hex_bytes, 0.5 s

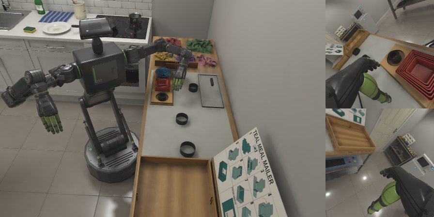R -463 831 761, 0 100 0, 53 0 -85, 96, tips 15 -12 123, 21 106 124, 4 106 125, -13 107 122, -28 104 102. L 148 1034 1342, 0 100 -1, 36 1 93, 93, tips 16 7 124, 21 -101 125, 4 -101 126, -12 -101 122, -27 -97 106. Base. Camera 1140, 3 69 72, 100 -5 0

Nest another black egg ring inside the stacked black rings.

8058017FF80080080000080080080080080080080080080080080080080080080045FC2C8878047FB75706D800800800800800800800800800800800800800800800800800800
